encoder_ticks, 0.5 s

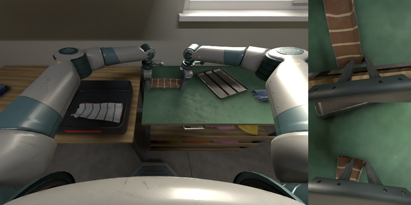R joints 91 32 -103 83 -90 76 -39, 702 -207 18, 5 0 -100, -100 0 -5, 44. L joints 88 14 -98 74 88 -80 -30, 704 40 17, 5 0 -100, -100 0 -5, 42. Torso joints 635. Base. Head 0 52. Camera 132 -1 553, 61 0 -79, 0 -100 0
3083,2412,876,2994,1021,2913,1609,44,3046,2208,936,2891,3044,1137,1712,42,635,0,0,2048,2049,2640

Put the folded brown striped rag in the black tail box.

3076,2407,875,2981,1019,2907,1602,33,3042,2204,936,2878,3043,1138,1704,33,635,0,0,2048,2050,2639
